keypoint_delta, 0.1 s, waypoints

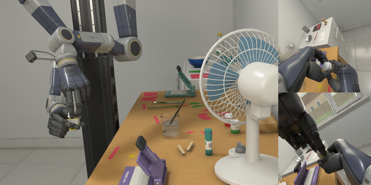R -206 317 984, 78 28 -55, -52 -20 -83, 1, tips 24 33 122, 17 52 122, 7 46 60, -10 43 56, -22 42 51. L -218 273 997, 0 100 0, -42 0 91, 23, tips 15 -28 124, 24 -66 125, 6 -66 125, -10 -42 59, -21 -40 53. Camera 462, -2 22 97, 100 8 0

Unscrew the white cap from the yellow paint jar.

R500500500499498496503500504t499541477i507467478m499499503r499500500l501499501 L499500499493500476507500526t502478493i498510497m500511496r500500498l500500499
